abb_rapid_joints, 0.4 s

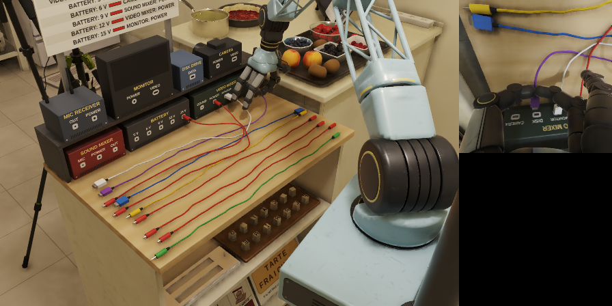R joints 48 54 11 76 -3 49 -116, 689 -523 63, 10 6 -99, 25 96 9, 0, tips 0 -12 158, 30 95 176, 0 8 161, -30 95 176. Torso joints 493. Camera -56 687 832, 48 -65 -59, -81 -59 0
MoveAbsJ [48.4,53.6,10.8,76.3,-2.7,48.7,-115.6], vmax, fine, tool0;
g_MoveTo 0.0;
Set_thumb [0.0,-12.0,158.3];
Set_index [30.3,94.7,176.1];
Set_middle [0.0,8.0,161.1];
Set_ring [-30.3,95.4,175.9];
Set_torso [492.5];

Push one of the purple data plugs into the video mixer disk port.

MoveAbsJ [46.9,57.4,11.1,70.3,-3.9,51.4,-116.8], vmax, fine, tool0;
Set_thumb [0.0,3.6,148.1];
Set_middle [0.0,-17.1,143.0];
Set_ring [-30.3,96.0,175.3];
